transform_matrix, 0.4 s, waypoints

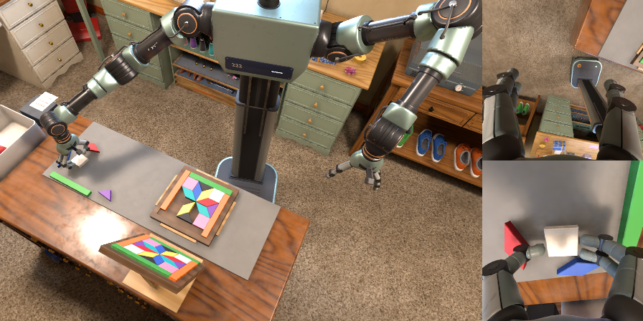R 372 -687 930, 0 0 -100, 93 -38 0, 47, tips 0 -33 129, 12 31 131, -12 32 131. L 411 361 1226, 0 0 -100, 0 -100 0, 126, tips 0 75 145, 12 -74 147, -12 -74 147. Base. Camera 966 54 2084, -54 -5 -84, -18 98 6
right matrix: 0.375 0.927 -0.002 0.372 0.927 -0.375 0.002 -0.687 0.001 -0.003 -1.000 0.930; gripper: 0.047; thumb: 0.000 -0.033 0.129; index: 0.012 0.031 0.131; middle: -0.012 0.032 0.131
left matrix: 1.000 0.000 -0.002 0.411 0.000 -1.000 0.000 0.361 -0.002 0.000 -1.000 1.226; gripper: 0.126; thumb: 0.000 0.075 0.145; index: 0.012 -0.074 0.147; middle: -0.012 -0.074 0.147
base: 0.000 0.000 0.000

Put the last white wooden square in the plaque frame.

right matrix: 0.375 0.927 -0.003 0.372 0.927 -0.375 0.001 -0.687 -0.001 -0.003 -1.000 0.922
